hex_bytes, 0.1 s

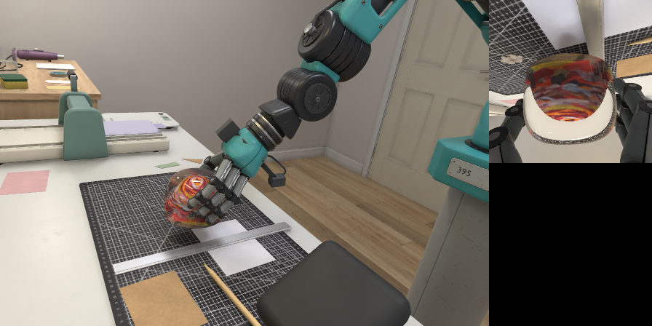R -44 242 459, -65 73 -20, 30 0 -96, 87, tips 0 -52 122, 19 49 123, 0 50 124, -19 46 123. Camera 325, 4 37 93, 99 -12 0

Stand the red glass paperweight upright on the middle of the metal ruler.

85D8657DA7DF8007DC50A800800800800800800800800800800800800
